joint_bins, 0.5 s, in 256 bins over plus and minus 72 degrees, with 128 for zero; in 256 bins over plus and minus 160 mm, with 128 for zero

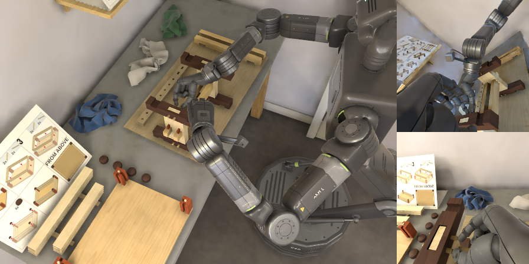R joints 81 15 -79 89 35 -61 113, 590 106 218, 20 67 -71, 96 -29 0, 4, tips 15 33 124, 16 61 125, 6 44 74, -10 41 66, -21 39 59. L joints 59 55 -23 98 112 -79 -43, 469 232 332, 23 -38 -90, -18 89 -42, 41, tips 15 -19 125, 21 -74 126, 5 -75 126, -13 -75 121, -27 -77 110. Torso joints 292. Base. Camera 295 849 1223, 17 -53 -83, -97 -25 -3

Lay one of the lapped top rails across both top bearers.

127 132 129 132 128 128 128 11 128 128 128 128 128 128 128 128 128 128 128 128 128 128 128 128 128 128 128 128 128 128 108 128 128 128 128 128 128 128 128 128 128 128 128 128 128 128 128 128 128 128
